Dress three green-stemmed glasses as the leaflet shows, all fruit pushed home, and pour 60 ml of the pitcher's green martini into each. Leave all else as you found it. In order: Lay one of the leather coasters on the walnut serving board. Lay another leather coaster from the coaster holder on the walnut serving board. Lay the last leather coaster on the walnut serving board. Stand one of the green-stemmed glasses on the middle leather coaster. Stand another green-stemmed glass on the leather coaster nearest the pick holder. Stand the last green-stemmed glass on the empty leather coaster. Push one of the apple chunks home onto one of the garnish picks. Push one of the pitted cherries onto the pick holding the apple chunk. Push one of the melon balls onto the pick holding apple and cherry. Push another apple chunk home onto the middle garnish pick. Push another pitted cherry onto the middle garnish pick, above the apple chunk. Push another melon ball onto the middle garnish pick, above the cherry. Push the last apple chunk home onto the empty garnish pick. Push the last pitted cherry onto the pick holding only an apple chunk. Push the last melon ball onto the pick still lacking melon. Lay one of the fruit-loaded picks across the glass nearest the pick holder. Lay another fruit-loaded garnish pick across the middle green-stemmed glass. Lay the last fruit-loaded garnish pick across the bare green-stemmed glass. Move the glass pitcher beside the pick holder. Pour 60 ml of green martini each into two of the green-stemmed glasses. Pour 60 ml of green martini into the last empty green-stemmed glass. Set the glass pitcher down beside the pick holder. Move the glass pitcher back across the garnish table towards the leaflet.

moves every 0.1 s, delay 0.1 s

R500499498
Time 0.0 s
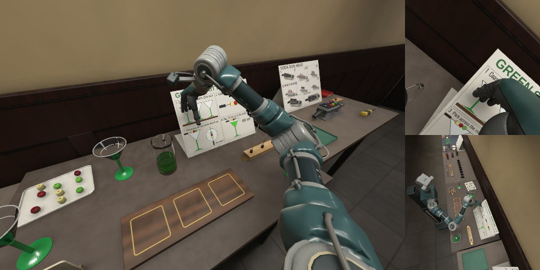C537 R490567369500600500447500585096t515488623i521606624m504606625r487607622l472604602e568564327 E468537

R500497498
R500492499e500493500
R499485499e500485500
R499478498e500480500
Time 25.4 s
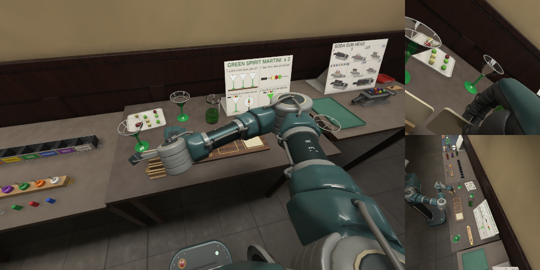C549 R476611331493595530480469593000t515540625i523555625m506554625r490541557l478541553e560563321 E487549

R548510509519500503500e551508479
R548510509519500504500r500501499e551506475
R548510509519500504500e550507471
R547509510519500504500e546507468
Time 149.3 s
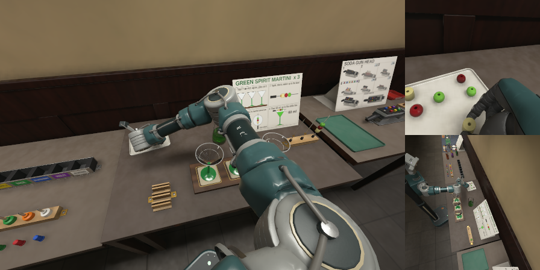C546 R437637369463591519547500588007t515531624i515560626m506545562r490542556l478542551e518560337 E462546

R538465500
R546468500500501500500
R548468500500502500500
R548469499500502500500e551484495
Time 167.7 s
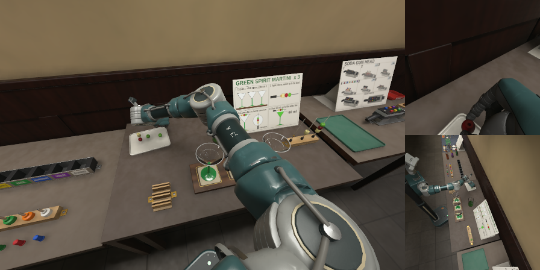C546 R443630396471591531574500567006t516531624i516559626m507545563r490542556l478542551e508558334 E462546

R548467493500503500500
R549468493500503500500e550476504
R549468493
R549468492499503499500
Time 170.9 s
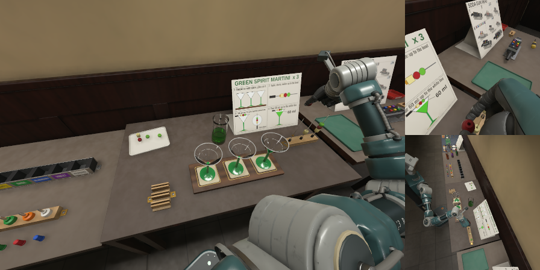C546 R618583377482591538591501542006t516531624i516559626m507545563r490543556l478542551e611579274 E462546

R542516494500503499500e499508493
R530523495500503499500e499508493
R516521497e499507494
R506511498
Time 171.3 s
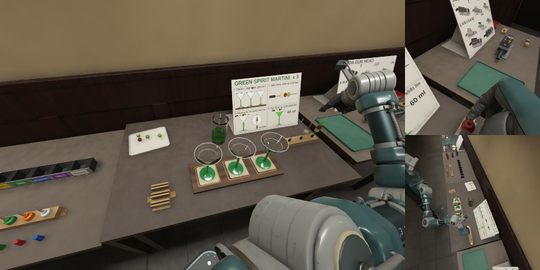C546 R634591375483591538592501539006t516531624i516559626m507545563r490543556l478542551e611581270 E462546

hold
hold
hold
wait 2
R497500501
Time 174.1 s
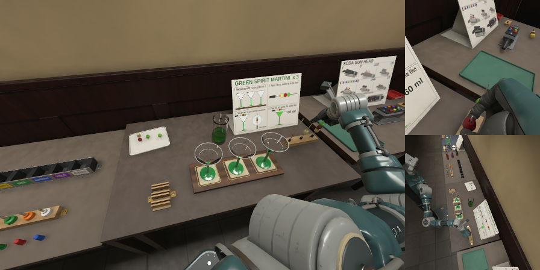C546 R635611379484591538592500539002t516533624i516556625m507545563r489543556l478542551e609586269 E462546

R497524498
R498518499
R499511500
R499507500
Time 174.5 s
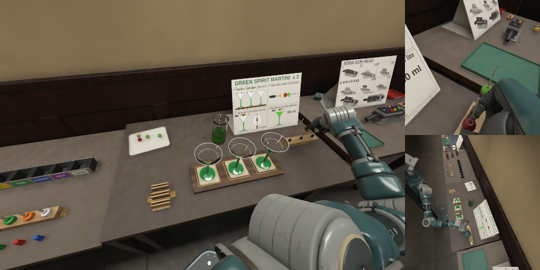C546 R635620378484591539592500539003t516533624i516556625m507545563r490543556l478542551e608588267 E462546

R499506499t504530486i506472485
R499505499
R499504499
R499503499
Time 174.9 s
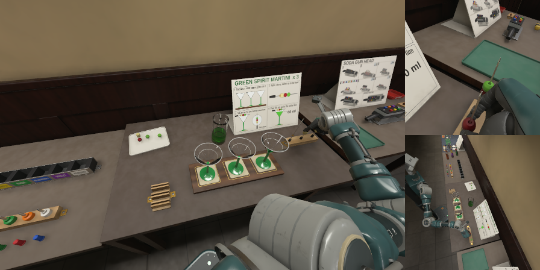C546 R635623379484591539592500539004t516532624i516557625m507545563r490543556l478542551e608589267 E462546

hold
hold
R499505500
R499508500
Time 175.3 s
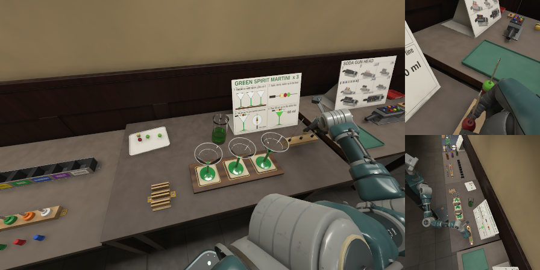C546 R635623379484591539592500539004t517532624i516557625m507545563r490543556l478542551e608589267 E462546

hold
hold
hold
R499502499t502517495i503484494
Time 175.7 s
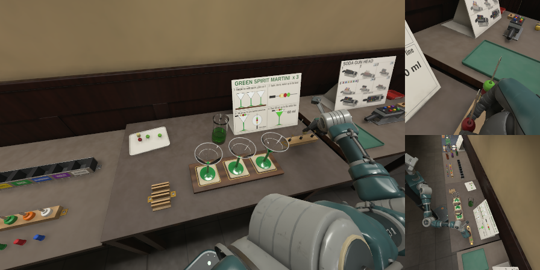C546 R635624379484590540592499539005t517531624i516557625m507545563r490543556l478542551e608589268 E462546

R499499499t500501500i500499500
R498498499t500499500i500501500
Rt500499500i500502500
Rt500499499i500502499
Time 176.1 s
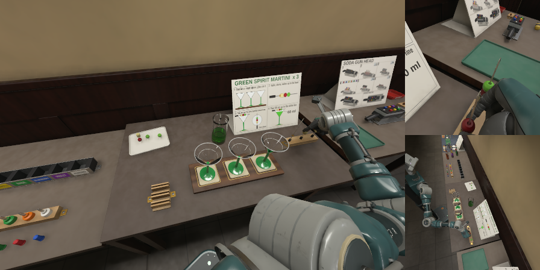C546 R635623379484591539592500539008t517529624i516559626m507545563r490543556l478542551e608589267 E462546

Rt500498499i499502499
Rt499494500i499509500m500500502r500499504l501498502
Rt499495500m500499507l500499503
Rt499498501m500500505r500498507l501498505
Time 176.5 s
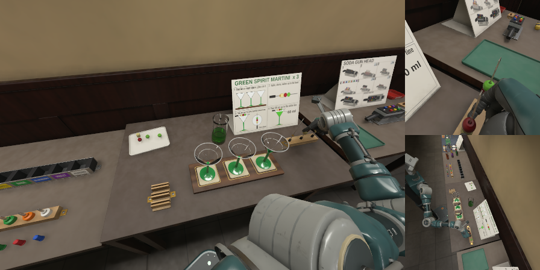C546 R635623379484591539592500539015t516525624i515565625m507544564r490542558l478541552e608589267 E462546

Rm500500503l500499504
Rt499501500m499500502r500501503
Rt499501500r500500502l500500502
Rm500500502r500500502
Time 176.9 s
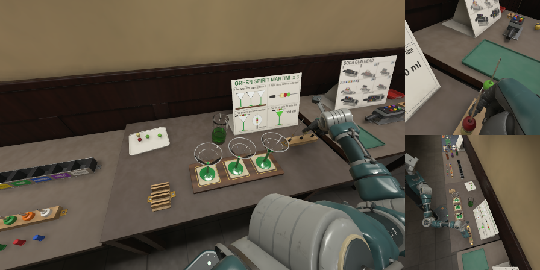C546 R635623379484591539592500539017t516524624i515569625m506544569r490541563l478540557e608589267 E462546

Rm500500502l501500502
R499493499i500499500m500500502e499501503
R499480499m500500502r500499501e500498504
R500465497m500500502l500499501
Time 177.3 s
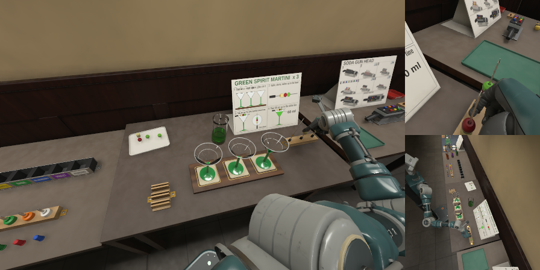C546 R635622378484591539592500539017t515525625i515569625m506543572r490541565l479540559e608589267 E462546

R501451495m500500502
R501447488t500499500i500501500m500500502
R499450479500499500500e504493494
R495459470
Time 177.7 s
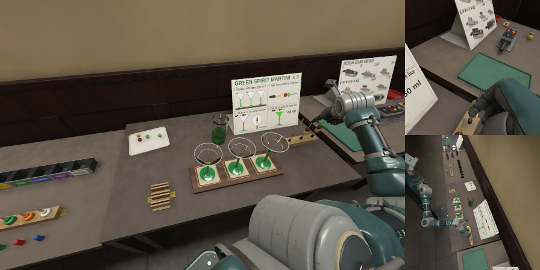C546 R635603375484591539592500539017t515524625i515570625m506543574r490540566l478539560e610585267 E462546

R488468466500498500500t500499500
R477478469500497500500
R465486478500497500500
R455492487500497501500e498505494
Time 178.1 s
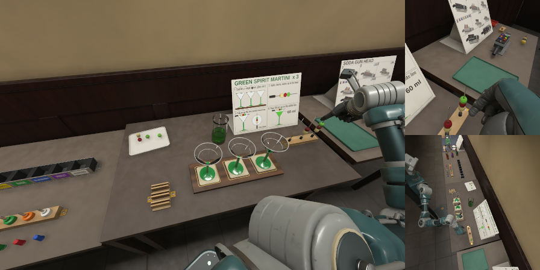C546 R629590363483591539591500541019t515523625i515570625m506543574r490540566l478539560e611585260 E462546

R449495495499497501500e498504502
R445498499499497500500e499502507
R442499501500497500500e500499511
R440500502500497500500e500497515
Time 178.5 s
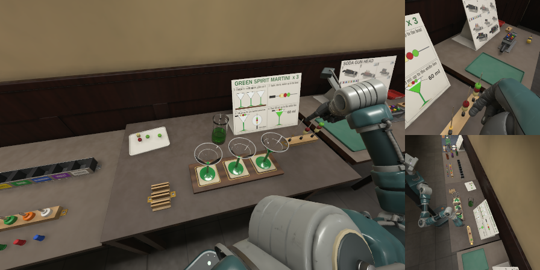C546 R609589360482591538589500545019t515523625i515570625m506543574r490540566l478539560e610586259 E462546

R440499503500497501500e500494520
R440499503500497501500e500491524
R440499503500497501500e500489527
R440499503499497500500e499486532
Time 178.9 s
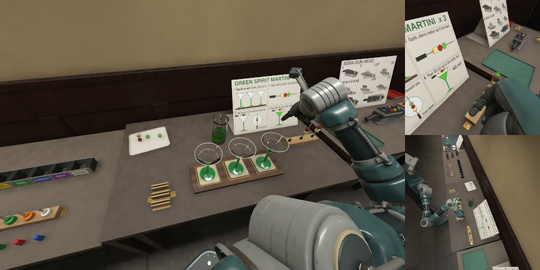C546 R585588361480590538588500548019t515523625i515570625m506543574r490540566l478539560e611584266 E462546

R440499503499497500500e497482537
R440500503500497500500e495480539
R440500502500497500500e492477542
R441500503500497500500
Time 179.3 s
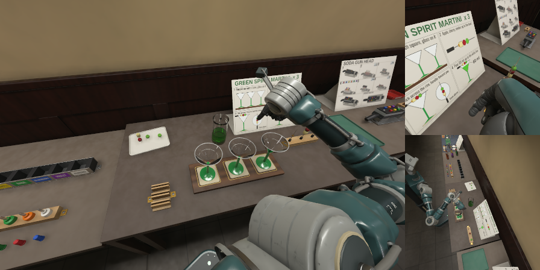C546 R561589362479591537586500551019t515523625i515570625m506543574r490540566l478539560e610577281 E462546

R441501503500497501500
R442504504499497501500
R443506505499497500500
R443509506500497500500
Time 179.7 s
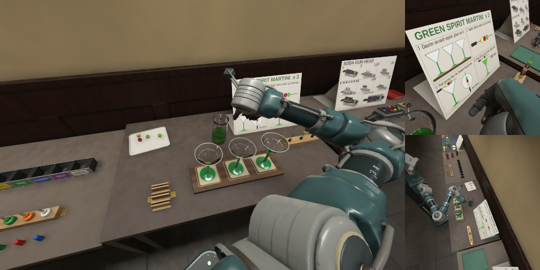C546 R537590364477591535584500554019t515523625i515570625m506543574r490540566l478539560e603563300 E462546

R444511507500497501500
R445513507500497501500
R446515508500497500500
R447518509500496500500
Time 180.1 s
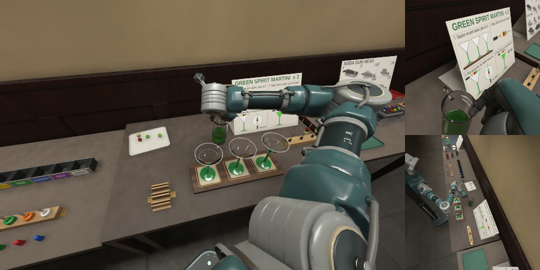C546 R514595367476591535582500558019t515523625i515570625m506543574r490540566l478539560e588546318 E462546

R448520510
R448522511500497501500
R448523512500497501500
R448523512500497501500
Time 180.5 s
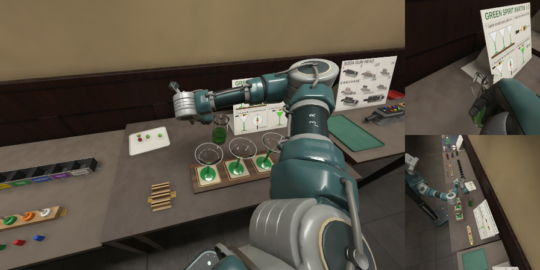C546 R493604372474591533579500561019t515523625i515570625m506543574r490540566l478539560e566540330 E462546

R449523512500497500500
R449523512501497500500
R449523512501497500500e451519509
R449522512501497501500e453519505
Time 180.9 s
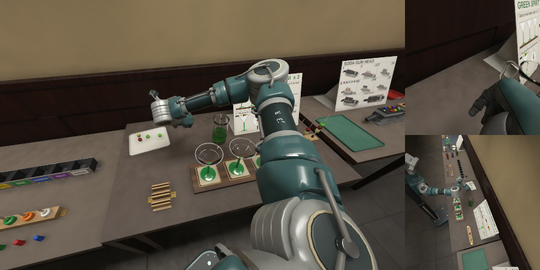C546 R472615377473591532577500564019t515523625i515570625m506543574r490540566l478539560e544542337 E462546

R450523512500497501500
R452521511500497500500
R457518510501497500500
R469513507501498500500
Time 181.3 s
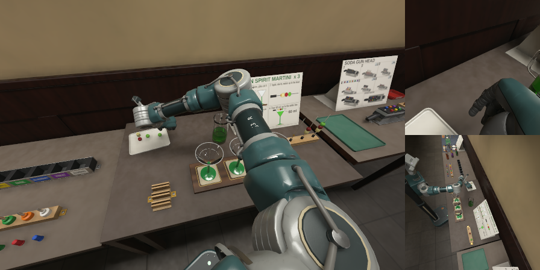C546 R452623382472591531575501567019t515523625i515570625m506543574r490540566l478539560e524549338 E462546

R486506504
hold
R502498500
hold
